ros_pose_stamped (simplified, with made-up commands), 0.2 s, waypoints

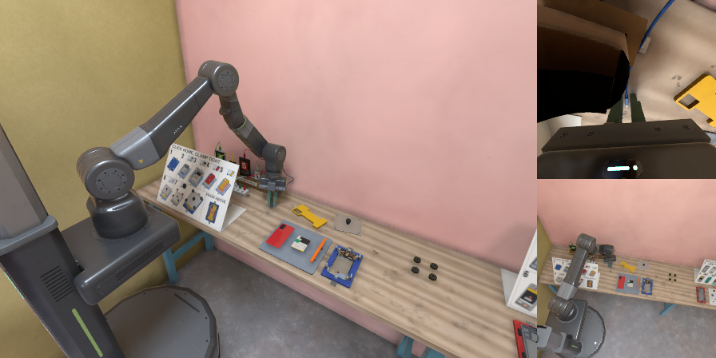R 567 -231 18, -17 -7 -98, 37 -93 0, 12. Base. Camera -229 -712 711, 72 45 -52, 54 -84 2
pose: {position: {x: 0.5668, y: -0.2305, z: 0.0183}, orientation: {x: 0.977, y: 0.189, z: -0.093, w: 0.018}}
gripper: {position: 0.0125}
base: {forward: 0.0000, left: 0.0000, turn_left: 0.000}

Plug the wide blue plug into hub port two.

pose: {position: {x: 0.5673, y: -0.2301, z: 0.0125}, orientation: {x: 0.977, y: 0.189, z: -0.093, w: 0.018}}
